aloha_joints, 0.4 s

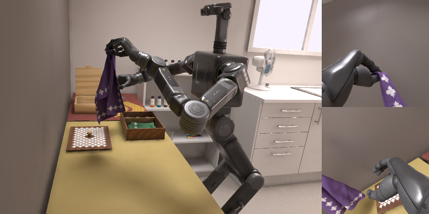R joints 35 69 -48 130 7 -33 146, 476 -170 292, 46 85 -26, 88 -47 0, 50, tips 15 14 124, 23 79 125, 7 79 125, -10 40 66, -22 39 60. L joints 62 35 -53 121 -17 -45 73, 540 38 491, 88 -41 -25, -23 10 -97, 0, tips 14 -36 125, 23 -49 125, 8 -50 126, -10 -43 56, -22 -41 51. Torso joints 341. Base. Camera 620 1213 587, -26 -92 -28, -97 25 7
[1.086, 0.611, -0.922, 2.107, -0.293, -0.793, 1.270, 0.00, 0.014, -0.036, 0.125, 0.023, -0.049, 0.125, 0.008, -0.050, 0.126, -0.010, -0.043, 0.056, -0.022, -0.041, 0.051, 0.617, 1.198, -0.836, 2.274, 0.115, -0.584, 2.553, 0.52, 0.015, 0.014, 0.124, 0.023, 0.079, 0.125, 0.007, 0.079, 0.125, -0.010, 0.040, 0.066, -0.022, 0.039, 0.060, 0.341, 0.000, 0.000, 0.000]

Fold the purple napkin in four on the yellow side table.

[1.085, 0.615, -0.920, 2.107, -0.292, -0.790, 1.271, 0.00, 0.017, -0.058, 0.118, 0.020, -0.038, 0.121, 0.005, -0.040, 0.121, -0.010, -0.043, 0.056, -0.021, -0.041, 0.051, 0.620, 1.194, -0.837, 2.273, 0.116, -0.586, 2.549, 0.52, 0.015, 0.014, 0.124, 0.023, 0.079, 0.125, 0.007, 0.079, 0.125, -0.010, 0.040, 0.065, -0.021, 0.040, 0.059, 0.341, 0.000, 0.000, 0.000]
